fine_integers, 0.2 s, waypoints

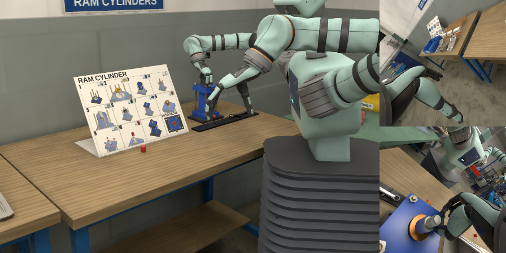R 420 -423 157, -1 -1 -100, -54 84 0, 2, tips 13 28 90, 16 48 91, 5 37 55. L 328 436 308, 0 0 -100, -94 -35 0, 81, tips 13 10 103, 18 -89 104, 3 -90 105. Base. Camera 346 1295 576, 8 -94 -33, -100 -9 1
42034,-42326,15687,8736,-30088,52,177,1340,2782,8962,1601,4781,9110,543,3658,5538,32815,43603,30849,-25767,17940,-21,8060,1270,1032,10331,1781,-8904,10426,343,-8953,10525,0,0,0

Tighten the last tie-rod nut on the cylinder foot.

41995,-42340,15645,6632,-30712,86,0,1584,3032,8860,1554,4528,9004,543,3708,5340,32874,43573,30843,-25716,18056,11,8060,1269,1032,10331,1783,-8904,10426,343,-8953,10525,-12,-5,-6
